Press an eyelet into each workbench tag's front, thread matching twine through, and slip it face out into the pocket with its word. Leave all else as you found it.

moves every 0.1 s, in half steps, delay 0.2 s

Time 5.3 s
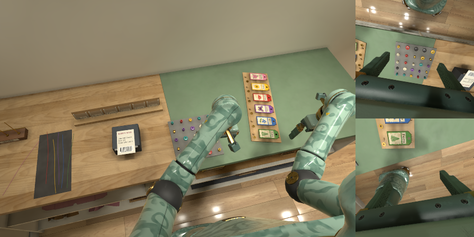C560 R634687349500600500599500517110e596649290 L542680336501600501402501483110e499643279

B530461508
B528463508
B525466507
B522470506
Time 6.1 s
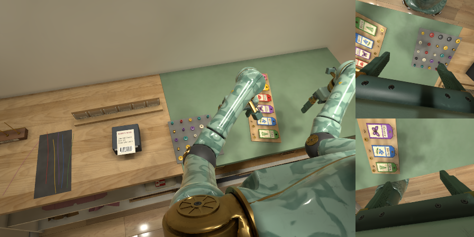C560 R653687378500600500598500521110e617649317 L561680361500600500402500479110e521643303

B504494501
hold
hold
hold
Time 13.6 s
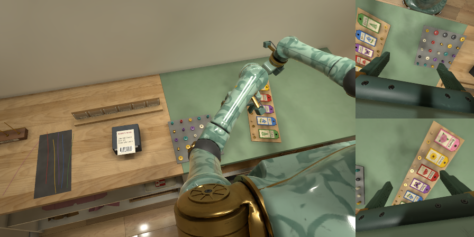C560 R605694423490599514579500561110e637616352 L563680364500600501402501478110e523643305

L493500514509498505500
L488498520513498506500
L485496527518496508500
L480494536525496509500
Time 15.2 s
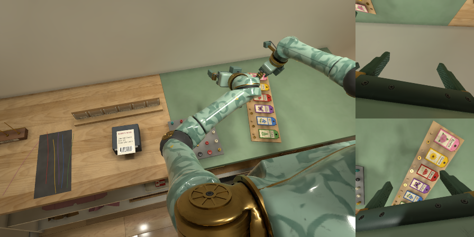C560 R605694423490598514579500561110e637616352 L552656403490545589402482499110e499637309

L579430477561574555500e444474501
L587452452558578563500e445470503
L589478432554580571500e448464504
L579508417550578577500e452462504
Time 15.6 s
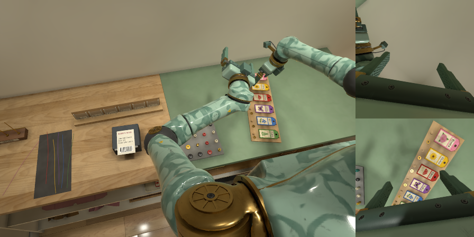C560 R605694423490598514579500561110e638616352 L567640402529505596422443527110e488631310

L563534406548578582500e454460503
L540562402545576585500e458460502
L513582402543574586500
L484598407539572586500
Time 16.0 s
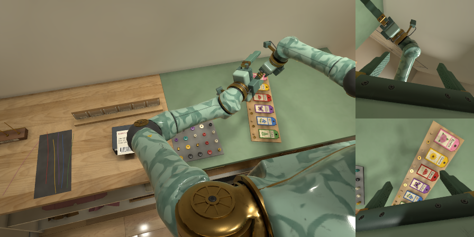C560 R605694423490598514579500561110e637616352 L581644384574505567484405525110e479623311

L454608413534568585500
L428610421530566585500e467456503
L406604432526562580500e470460499
L386598442520556576500e473464496
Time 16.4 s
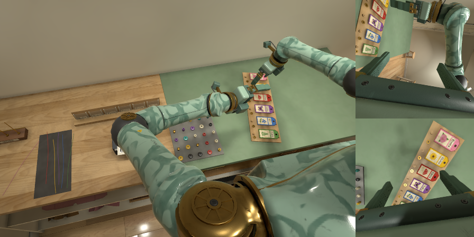C560 R605694423490598514579500561110e637616352 L576665365585543532548413490110e471615311

L371586453514552572500e474464495
L364572462509546570500e476466494
L363556471506540564500e481470497
L369540475504536559500e483470496
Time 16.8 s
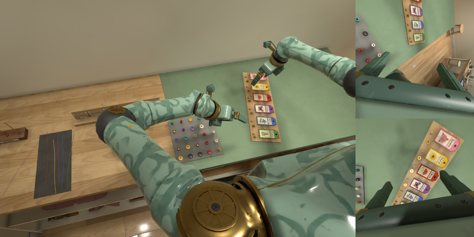C560 R605694423490598514579500561110e637616352 L555683355564576513573446458110e467609310

L378528480499530552500e486474497
L388516484499524546500e488478496
L402510487499520539500e490482496
L418504490498516533500e492484497
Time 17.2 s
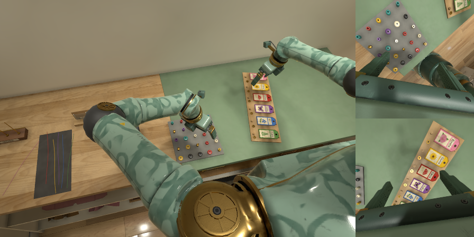C560 R605694423490598514579500561110e638616352 L524693350525597503574483435110e462603308

L437500493498512527500e496488500
L455498494497508519500e498492501
L473498498498504512500e498496501
L488498498
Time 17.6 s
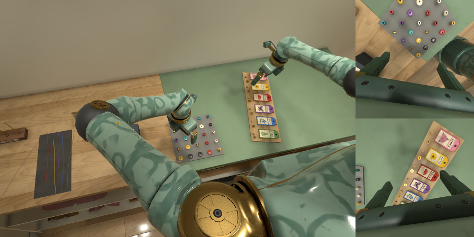C560 R605694423490598514579500561110e637616352 L508694348504600501569498428110e460600307

hold
hold
hold
hold
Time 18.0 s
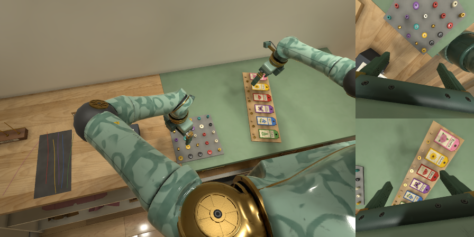C560 R605694423490598514579500561110e638616352 L506694348500600500568500427110e460600307

hold
L500498500
R500498500
hold
Re512502504 Le498504501
R499498498
Re519510503 Le496508500
Re519510503 Le496508500
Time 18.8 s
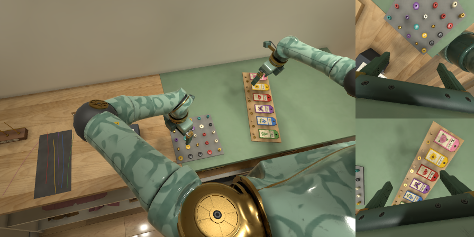C560 R605694423490598514579500561110e639616353 L506694348500600500568500427110e459600307

Re519514505 Le494512500
R500496500e519512505 L502496499e494510500
Re519516505 Le494510500
Re519518505 Le494512500
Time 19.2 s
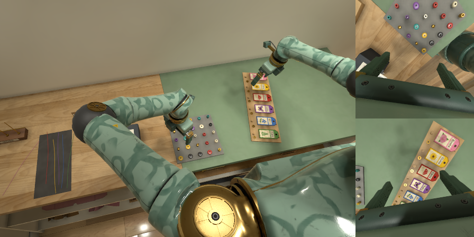C560 R605694423490598514579499561110e643619354 L506694348500600500568500427110e458602307

Re519518505 Le493514499
Re519518505 L500498500e491514499
Re520520507 Le491516499
Re520522507 Le491518499
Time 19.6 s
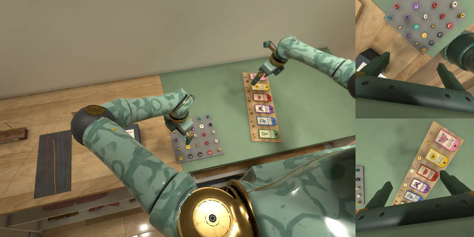C560 R605693423490598514579500561110e646622355 L506693348500600500568500427110e457604306

Re518522508 Le491518499
Re518522508 Le491518499
Re518524508 Le491520499
R502498499e516524509 L500498500e491520499
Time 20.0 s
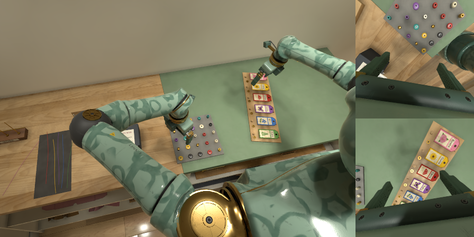C560 R605693423490598514579499561110e651627357 L506693348500600500568500427110e454608306

Re514524509 Le491520499
Re514524509 Le492520501
Re513524510 Le492522501
Re513524510 Le492522501
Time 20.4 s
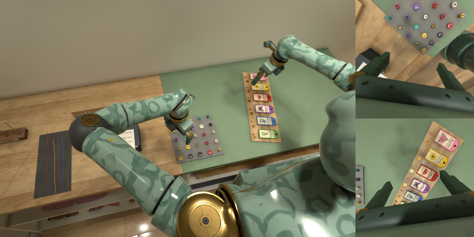C560 R605693423490598514579500561110e655633358 L506693348500600500568500427110e452613306

Re513524510 Le492522501
Re511526511 L502498499e492524501
R500498500e511524511 Le494524500
Re509524512 Le494524500
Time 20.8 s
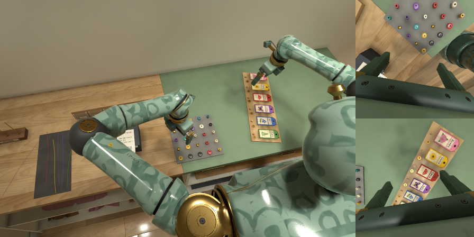C560 R605693423490598514579500561110e658638360 L506693348500600500568500427110e450617305

Re509524512 Le494524500
Re509524512 Le494524502
Re509524512 Le494524502
Re509524512 Le494526502
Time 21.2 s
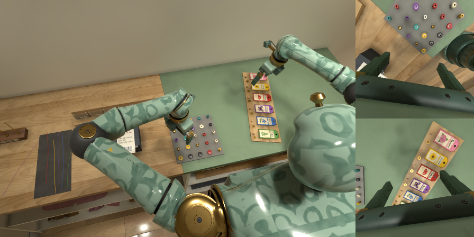C560 R605693423490598514579499561110e660643362 L506693348500600500568500427110e449622305

Re507524512 Le494526502
Re507524512 Le494526502
R500500500e507524512 Le495526504
Re505524513 Le495528504
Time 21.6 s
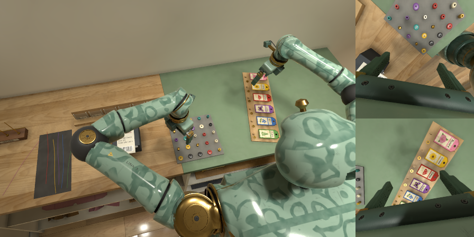C560 R605693423490598514579500561110e661647364 L506693348500600500568500427110e448627306

Re505524513 Le495528504
Re505524513 L501500497500502500500e496526506
Re504522511 Le496526506
Re503520512 L500500500e496524506
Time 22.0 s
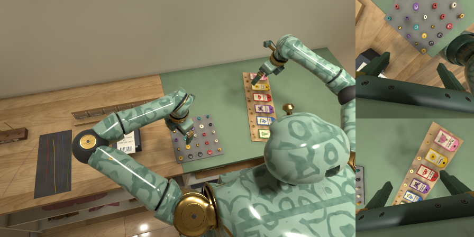C560 R605693423490598514579500561110e663653367 L506693348500600500568500427110e446634306

Re502516510 Le498520505
R499502498e502516510 Le498518505
Re501512508 Le498516505
Re501512508 Le498516505
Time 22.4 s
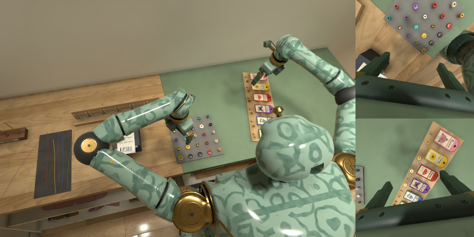C560 R605693423489598514579500561110e664657370 L506693348500600501568500426110e445638307

Re500510506 Le500514504
Re500512506 Le500512504
L502502499
R502502499e500508504 Le500510504
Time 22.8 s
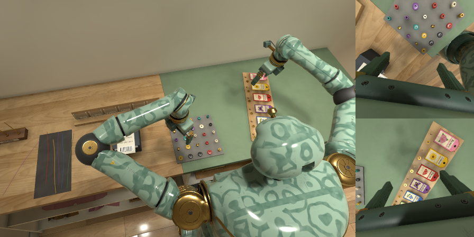C560 R605693423489598514579500561110e664659371 L506693348500600500568500426110e445641308

Re500506504
hold
R500500500
hold
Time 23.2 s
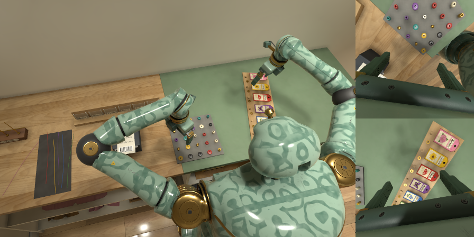C560 R605694423490598514579500561110e664660372 L506694348500600500568500426110e445643308

hold
hold
R494520513500500500486
R488542529500500500462
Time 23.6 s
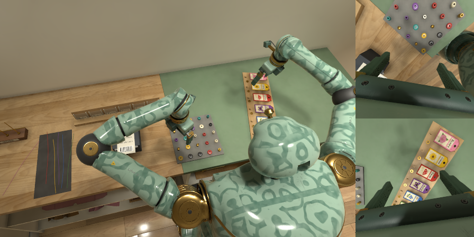C560 R605694423490598514579500561110e664660371 L506694348500600500568500426110e445643308

R481568544
R478578552500498500486
R482570546
R487550533
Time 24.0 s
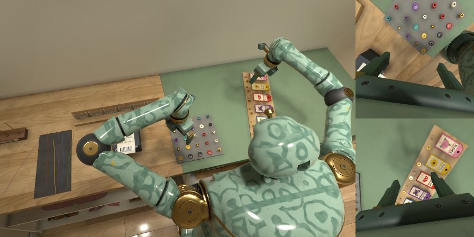C560 R602704430490599513579500561060e660665374 L506694348500600500568500426110e445643308

R493524516
R498508505
hold
hold
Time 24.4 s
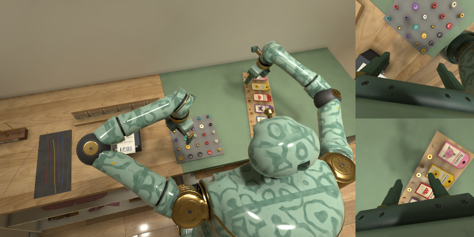C560 R600713436489599513578500562060e654671376 L506694348500600500568500426110e445643308

R503516497500488500489
R507534497500476500468
R511554496500466500500
R513562495500460500490
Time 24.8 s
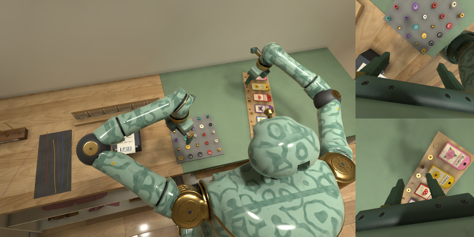C560 R600716436489599513573500568028e654673376 L506694348500600500568500426110e445643308

R511556496500464500500
R509538496501474502500
R505520496501486502500
R501506497
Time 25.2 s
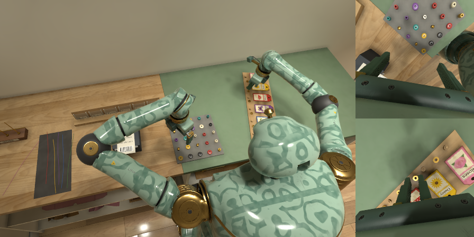C560 R602727435486599509556500583018e656679374 L506694348500600500568500426110e445643308

hold
hold
R500500500
R500504500
R499508498
